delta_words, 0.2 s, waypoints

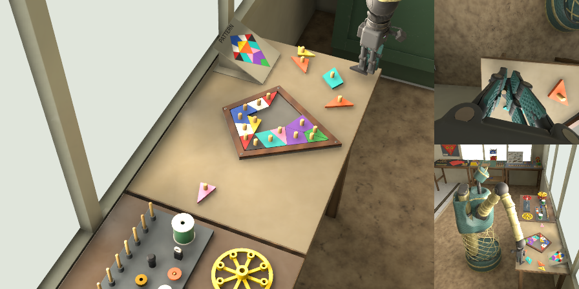R 437 1227 1436, -1 100 0, -59 -1 -81, 11. Base. Camera 1281, -1 74 67, 100 2 0

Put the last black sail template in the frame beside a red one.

R left 4 up 21 near 2 ccw 1 close 4 B500500500
